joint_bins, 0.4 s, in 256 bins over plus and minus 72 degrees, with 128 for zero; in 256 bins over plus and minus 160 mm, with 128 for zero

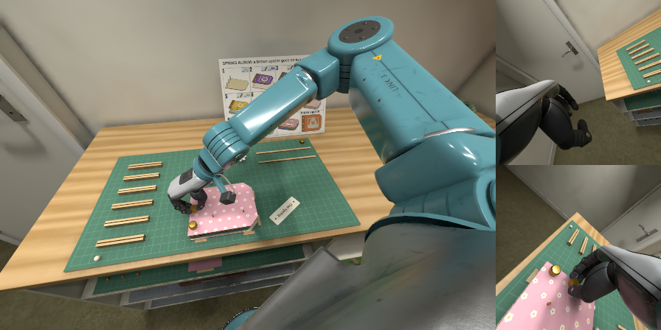R joints 117 40 -122 126 60 -35 46, 433 -74 58, 0 0 -100, 56 83 -1, 11, tips 13 33 124, 24 59 126, 7 60 125. L joints 69 111 -24 125 105 -78 26, 362 417 307, 0 0 -100, -100 0 0, 13, tips 17 -27 107, 17 -67 108, 6 -44 74. Torso joints 237. Base. Head -37 47. Camera 161 -48 471, 54 -41 -73, -60 -80 0

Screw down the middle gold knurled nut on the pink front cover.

110 114 149 137 106 59 211 0 128 128 128 128 128 128 128 128 128 128 128 129 128 128 128 128 35 128 128 128 128 128 128 128 128 128 127 128 128 128 128 128
